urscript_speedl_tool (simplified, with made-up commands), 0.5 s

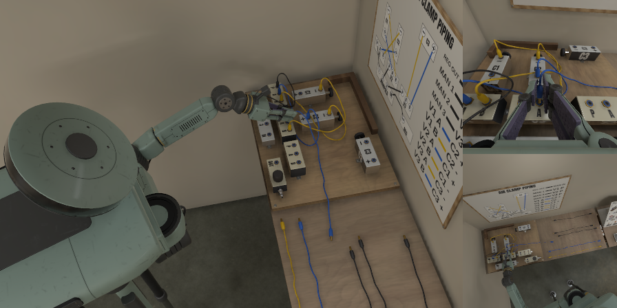R 50 1217 1068, 85 51 10, 14 -4 -99, 11. Base. Camera 1326, -10 80 60, 99 12 0

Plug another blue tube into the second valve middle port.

speedl(in_tool([-0.016, 0.001, -0.017, 0.00, 0.00, 0.00]), a=5)
rq_move(254)
set_base([0.000, 0.000, 0.000])
